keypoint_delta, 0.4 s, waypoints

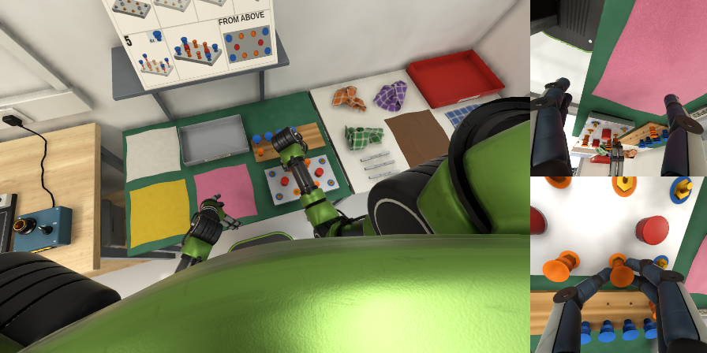R 112 858 386, -9 99 -8, -90 -11 -42, 14, tips 0 -15 144, 12 18 147, -12 15 146. L -149 848 183, 28 94 20, -58 0 82, 126, tips 0 75 145, 12 -74 147, -12 -74 147. Base. Head -15 69. Camera 1730, 0 93 36, 100 0 0

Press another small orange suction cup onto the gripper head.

R500507500488499493514502505t500526487i500472487m500479491 L500500499 B500500500
